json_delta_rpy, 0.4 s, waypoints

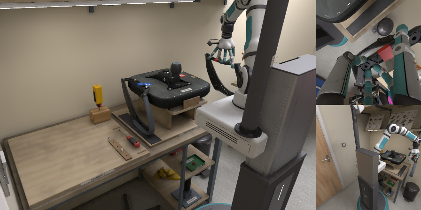R 494 -355 348, 0 -8 -100, -1 -100 8, 23, tips 0 -20 144, 98 -32 141, 12 15 146, -12 16 145, -89 -29 145. Base. Camera -426 854 791, 71 -54 -46, -60 -80 2

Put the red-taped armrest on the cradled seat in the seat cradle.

{"arm": {"position": {"x": 90.2, "y": 108.7, "z": -30.1}, "rotation": {"roll": -1.0, "pitch": -0.1, "yaw": -0.5}, "grip": 0.05, "thumb": {"thumb_x": 0.0, "thumb_y": 25.4, "thumb_z": -16.5}, "index": {"index_x": 1.4, "index_y": -0.4, "index_z": -1.1}, "middle": {"middle_x": -2.2, "middle_y": -26.6, "middle_z": -16.0}, "ring": {"ring_x": 0.9, "ring_y": -23.5, "ring_z": -13.0}, "little": {"little_x": 0.1, "little_y": 0.0, "little_z": 0.1}}, "base": {"forward": 0.3, "left": -0.2, "turn_left": 0.0}}
